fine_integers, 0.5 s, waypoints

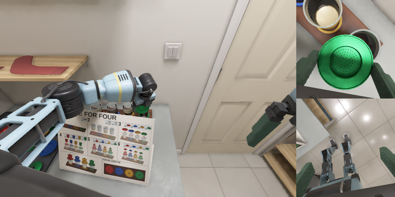R 300 -198 414, 0 0 -100, -14 -99 0, 110. L 613 187 128, 21 22 -95, 72 -70 0, 87. Base. Head 15 40. Camera 135 22 620, 74 20 -64, 26 -97 0
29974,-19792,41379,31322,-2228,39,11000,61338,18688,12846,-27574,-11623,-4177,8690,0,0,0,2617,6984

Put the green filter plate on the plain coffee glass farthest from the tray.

29960,-19765,41379,31324,-2228,35,11000,63900,18797,12570,-27589,-11626,-4197,7694,1,28,0,2587,6977
